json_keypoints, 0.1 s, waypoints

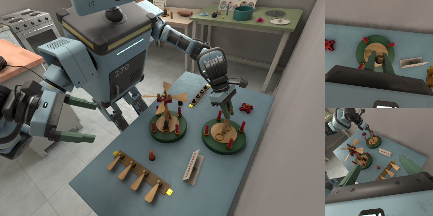R 380 -383 380, 51 62 -59, 77 -64 -1, 110. L 633 35 163, 43 -7 -90, -14 -99 1, 19. Base. Camera 740 -487 700, -48 53 -70, 80 59 -10
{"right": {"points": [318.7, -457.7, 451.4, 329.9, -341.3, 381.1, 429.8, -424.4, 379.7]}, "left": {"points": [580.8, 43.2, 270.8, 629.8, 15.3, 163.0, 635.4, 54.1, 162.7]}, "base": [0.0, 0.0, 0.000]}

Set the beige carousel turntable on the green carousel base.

{"right": {"points": [319.0, -457.6, 451.5, 330.2, -341.2, 381.0, 430.1, -424.4, 379.5]}, "left": {"points": [581.5, 42.0, 270.0, 628.2, 3.9, 161.7, 637.1, 65.5, 161.8]}, "base": [-0.6, 0.3, 0.000]}
